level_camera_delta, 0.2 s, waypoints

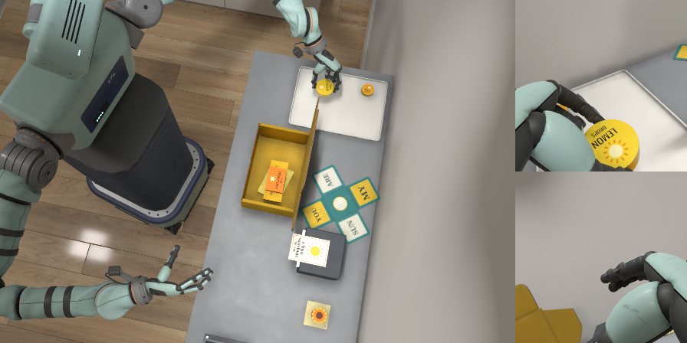R -154 1044 83, 61 13 78, 78 -27 -57, 81, tips 13 -10 103, 18 89 104, 3 90 105. L 196 1206 599, -11 84 -53, -98 1 21, 32, tips 13 -8 104, 13 -68 105, 5 -38 52. Base. Camera 1280, 0 96 27, 100 0 0

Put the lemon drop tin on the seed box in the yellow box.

R500500500t500500500 L459481473500500501485t500492499i501508499m500500501 B500500500
